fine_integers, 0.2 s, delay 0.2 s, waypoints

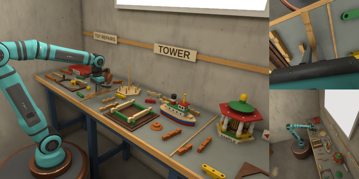R 407 116 70, -1 0 -100, -32 95 0, 15. Base. Camera 155 -1129 636, 36 85 -40, 93 -38 4
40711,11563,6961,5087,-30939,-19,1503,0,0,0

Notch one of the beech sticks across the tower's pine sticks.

42604,5711,10848,375,-31299,23,6,-32,-7,0
